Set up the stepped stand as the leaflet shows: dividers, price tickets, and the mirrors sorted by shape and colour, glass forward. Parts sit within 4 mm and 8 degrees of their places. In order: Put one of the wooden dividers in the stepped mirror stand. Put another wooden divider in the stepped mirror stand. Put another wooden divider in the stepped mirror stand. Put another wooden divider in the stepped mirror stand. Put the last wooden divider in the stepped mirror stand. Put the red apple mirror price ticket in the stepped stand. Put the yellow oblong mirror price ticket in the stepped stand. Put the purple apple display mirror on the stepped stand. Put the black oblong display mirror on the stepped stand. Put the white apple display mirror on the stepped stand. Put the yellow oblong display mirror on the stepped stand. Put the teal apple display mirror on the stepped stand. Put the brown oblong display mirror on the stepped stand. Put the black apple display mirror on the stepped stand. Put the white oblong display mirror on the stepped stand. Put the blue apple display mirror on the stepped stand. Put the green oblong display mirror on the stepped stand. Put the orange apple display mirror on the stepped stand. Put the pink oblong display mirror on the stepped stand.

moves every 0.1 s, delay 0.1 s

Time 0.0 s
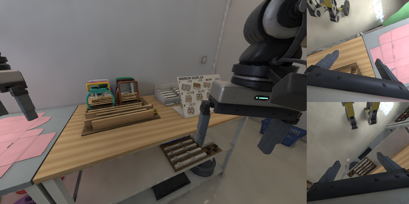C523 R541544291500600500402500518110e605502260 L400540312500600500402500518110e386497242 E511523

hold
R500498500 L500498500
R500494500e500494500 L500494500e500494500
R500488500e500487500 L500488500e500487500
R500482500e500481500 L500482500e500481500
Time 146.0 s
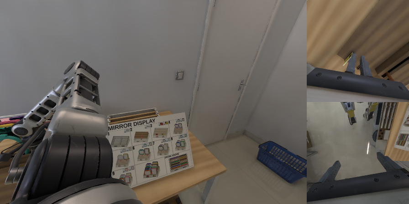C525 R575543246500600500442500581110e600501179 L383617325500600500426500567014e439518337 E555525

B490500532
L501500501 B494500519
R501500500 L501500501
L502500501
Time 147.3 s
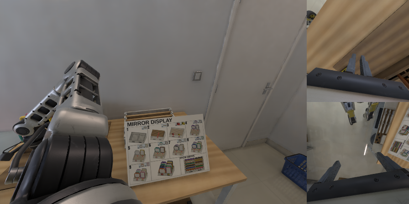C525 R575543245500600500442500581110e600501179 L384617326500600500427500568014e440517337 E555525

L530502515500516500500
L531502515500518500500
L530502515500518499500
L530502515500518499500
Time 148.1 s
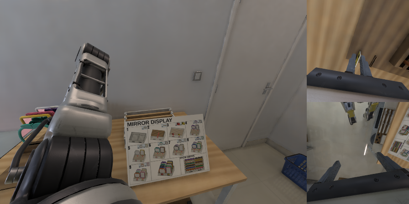C525 R575543245500600500442500581110e600501179 L409618339500600500467500594014e452506337 E555525

L515501507500506500500
L508501504
L503500501500501499500
L500500500
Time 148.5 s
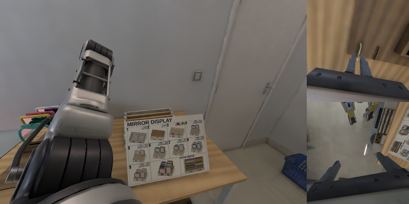C525 R575543245500600500442500581110e600501179 L415619342499600500477500597014e455504337 E555525

hold
hold
hold
hold
L500509502
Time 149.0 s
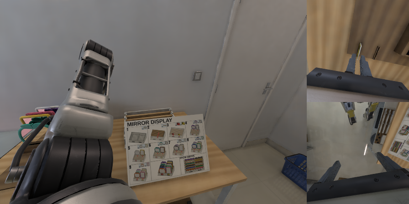C525 R575543245500600500442500581110e600501179 L415619342500600500477500597014e455504336 E555525

L500518504
L500523504
L500521502
L500518500
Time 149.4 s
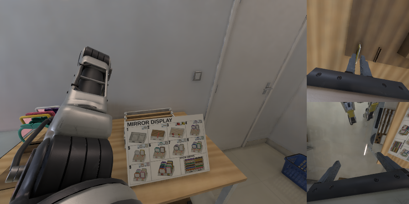C525 R575543245500600500442500581110e600501179 L415626343501600500477500597014e452508338 E555525

L500514500
L500508501
L500503500
hold
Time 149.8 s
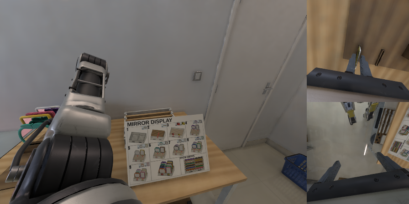C525 R575543245500600500442500581110e600501179 L415631343501600500477500597014e448512338 E555525

L500500500500500501486
L500500500
hold
hold
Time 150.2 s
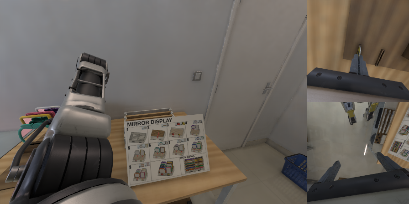C525 R575543245500600500442500581110e600501179 L415631343500600500477500597002e448512338 E555525

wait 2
L500488500
L499476500
L495469499
L488469497
